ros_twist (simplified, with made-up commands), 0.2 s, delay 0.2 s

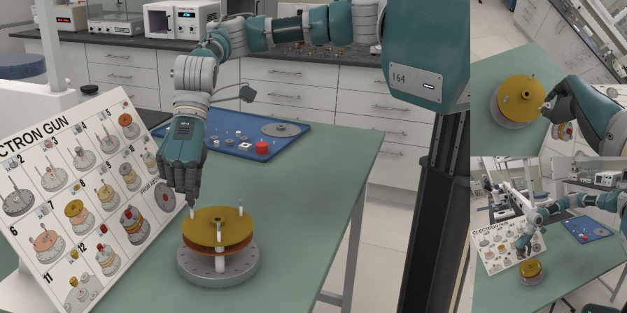R 563 -33 129, 0 1 -100, 61 79 1, 2, tips 15 34 124, 16 59 125, 7 44 67, -10 42 59, -22 40 54. Base. Camera 805 635 523, -40 -82 -41, -90 44 -1

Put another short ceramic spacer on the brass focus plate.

twist: {linear: {x: 0.002, y: -0.003, z: -0.003}, angular: {x: 0.00, y: 0.00, z: 0.00}}
gripper: {position: 0.000}
thumb: {thumb_x: 0.000, thumb_y: 0.000, thumb_z: 0.000}
index: {index_x: 0.000, index_y: 0.000, index_z: 0.000}
middle: {middle_x: 0.000, middle_y: 0.000, middle_z: 0.000}
ring: {ring_x: 0.000, ring_y: 0.000, ring_z: 0.000}
little: {little_x: 0.000, little_y: 0.000, little_z: 0.000}
cmd_vel: {linear: {x: 0.000, y: 0.000}, angular: {z: 0.00}}
